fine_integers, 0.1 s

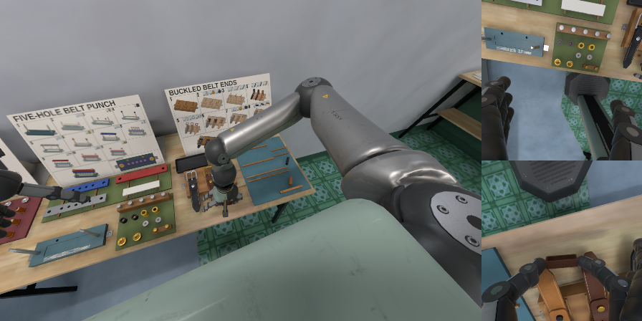R 375 -67 63, 1 3 -100, 25 97 3, 40, tips 0 -30 145, 23 93 136, 0 28 147, -23 93 137. L 400 340 347, 0 0 -100, 0 -100 0, 126, tips 0 76 145, 23 -74 147, 0 -74 147, -23 -74 147. Base. Head -22 54. Camera 123 -26 704, 54 -22 -81, -37 -93 0
37488,-6672,6267,3958,31119,425,3988,0,-2982,14486,2303,9258,13650,0,2775,14660,-2303,9268,13699,39975,33954,34662,-31409,2,41,12610,0,7574,14486,2303,-7403,14656,0,-7403,14656,-2303,-7403,14656,0,0,0,-3837,9427

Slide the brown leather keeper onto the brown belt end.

37258,-3079,5704,1915,31314,540,2486,0,-2677,14414,2303,9266,13641,0,2240,14593,-2303,9259,13708,39955,33966,34639,-31406,0,47,12610,0,7574,14486,2303,-7403,14656,0,-7403,14656,-2303,-7403,14656,1,-2,4,-3813,9440
